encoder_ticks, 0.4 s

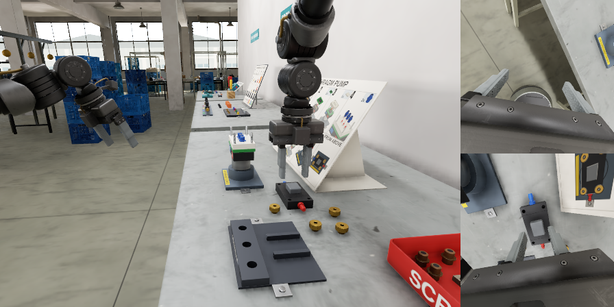R joints 76 28 -115 69 -56 -1 94, 564 -298 67, 0 0 -100, 64 -77 0, 44. L joints -6 2 -16 121 0 -90 16, 427 157 111, 40 -11 -91, -3 -99 11, 110. Torso joints 915. Base. Camera -7 -512 298, 79 54 -29, 56 -83 -2
2910,2362,742,2829,1407,2037,3115,44,1979,2072,1862,3422,2051,1029,2232,110,915,0,0,2048

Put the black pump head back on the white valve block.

2907,2365,742,2829,1411,2034,3112,44,1980,2073,1860,3422,2051,1029,2234,110,915,0,0,2048
